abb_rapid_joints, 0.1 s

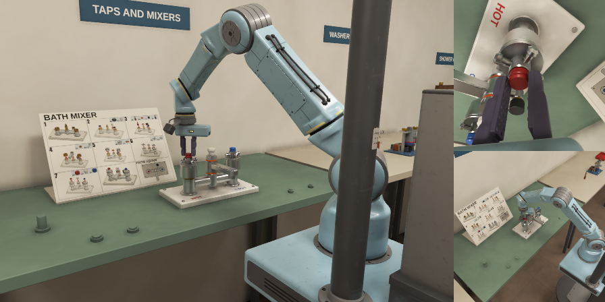R joints -33 37 -29 92 2 66 26, 586 134 156, 0 0 -100, 72 69 0, 20. Torso joints 532. Base. Camera -381 664 397, 80 -57 -21, -58 -82 1
MoveAbsJ [-33.0,36.8,-28.7,92.2,2.3,66.2,25.8], vmax, fine, tool0;
g_MoveTo 19.8;
Set_torso [532.1];
Set_base [0.0,0.0,0.0];

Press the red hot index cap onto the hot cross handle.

MoveAbsJ [-33.0,36.6,-28.7,91.8,2.0,66.6,25.8], vmax, fine, tool0;
g_MoveTo 0.0;
Set_base [0.0,-0.2,0.0];
